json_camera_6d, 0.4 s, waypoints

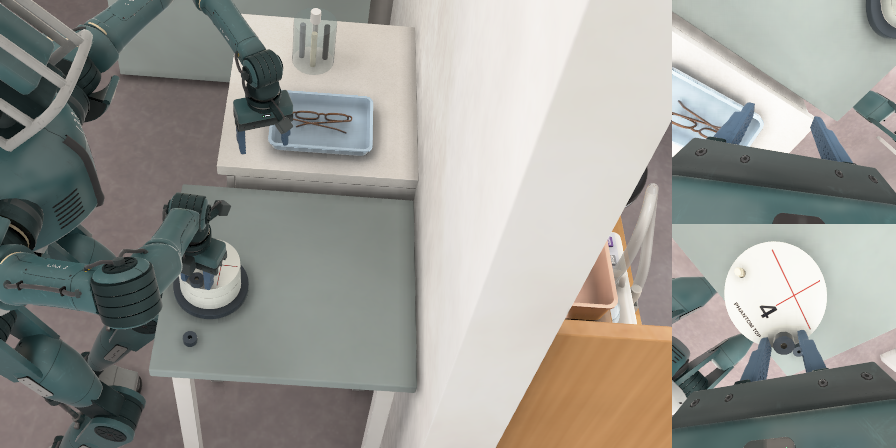R -263 103 1680, -6 59 80, 93 32 -17, 38. L -149 -168 1832, -6 59 81, -95 22 -23, 80. Base. Camera 2347, 7 -59 -80
{"right": {"position": [-0.263, 0.103, 1.680], "rotation": [0.357, -0.740, 0.570, 0.932, 0.320, -0.168], "gripper": 0.038}, "left": {"position": [-0.149, -0.168, 1.832], "rotation": [0.314, 0.776, -0.546, -0.948, 0.221, -0.231], "gripper": 0.080}, "base": [0.000, 0.000, 0.000]}

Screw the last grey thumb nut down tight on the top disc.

{"right": {"position": [-0.263, 0.104, 1.680], "rotation": [-0.553, -0.692, 0.465, 0.831, -0.418, 0.367], "gripper": 0.038}, "left": {"position": [-0.149, -0.168, 1.832], "rotation": [0.314, 0.777, -0.546, -0.948, 0.221, -0.231], "gripper": 0.079}, "base": [0.000, 0.000, 0.000]}
